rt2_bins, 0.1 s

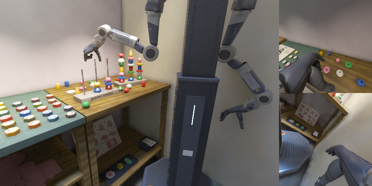R 103 -289 706, 0 0 -100, 65 76 0, 96, tips 15 -12 123, 21 106 124, 4 106 125, -13 107 122, -28 104 102. L 158 643 1059, 45 11 -89, 23 -97 0, 59, tips 15 3 124, 15 -97 126, 7 -44 74, -10 -40 66, -21 -39 59. Base. Camera -792 128 1172, 93 18 -32, 19 -98 1

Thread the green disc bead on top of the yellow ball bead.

0 128 128 128 128 128 128 0 128 128 128 128 128 128 128 128 128 128 128 128 128 128 128 144 138 124 127 130 130 99 128 128 128 128 128 128 128 128 128 128 128 128 128 128 128 128 128 128
